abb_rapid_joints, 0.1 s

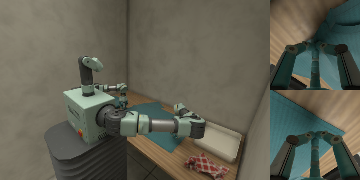R joints 87 50 -100 94 -120 93 16, 517 -313 864, 0 0 -100, -100 1 0, 0, tips 0 -8 147, 7 4 147, -7 4 148. L joints 69 47 -72 94 -141 114 6, 519 293 864, 0 0 -100, 100 -1 0, 0, tips 0 9 144, 5 -3 141, -5 -2 141. Torso joints 355. Base. Camera -254 -624 1531, 67 65 -36, 70 -71 2
T_ROB_R: MoveAbsJ [87.5,50.4,-100.3,93.7,-120.2,92.8,16.3], vmax, fine, tool0;
T_ROB_R: g_MoveTo 0.2;
T_ROB_R: Set_thumb [0.0,-8.2,147.2];
T_ROB_R: Set_index [7.2,4.2,147.1];
T_ROB_R: Set_middle [-6.8,3.9,147.5];
T_ROB_L: MoveAbsJ [69.4,47.4,-72.0,94.1,-141.4,114.2,5.9], vmax, fine, tool0;
T_ROB_L: g_MoveTo 0.0;
T_ROB_L: Set_thumb [0.0,9.4,143.6];
T_ROB_L: Set_index [4.9,-2.9,141.3];
T_ROB_L: Set_middle [-5.2,-1.8,141.4];
Set_torso [355.2];
Set_base [0.0,0.0,0.0];

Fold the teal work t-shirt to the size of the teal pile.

T_ROB_R: MoveAbsJ [87.8,50.4,-100.3,93.8,-120.1,93.2,16.1], vmax, fine, tool0;
T_ROB_R: g_MoveTo 0.0;
T_ROB_R: Set_thumb [0.0,-3.7,144.8];
T_ROB_R: Set_index [2.4,1.3,143.5];
T_ROB_R: Set_middle [-1.1,0.9,144.0];
T_ROB_L: MoveAbsJ [69.8,47.4,-72.1,94.1,-141.3,114.5,5.8], vmax, fine, tool0;
T_ROB_L: g_MoveTo 17.2;
T_ROB_L: Set_thumb [0.0,-10.8,130.3];
T_ROB_L: Set_index [-17.0,10.0,123.2];
T_ROB_L: Set_middle [16.8,9.9,123.2];
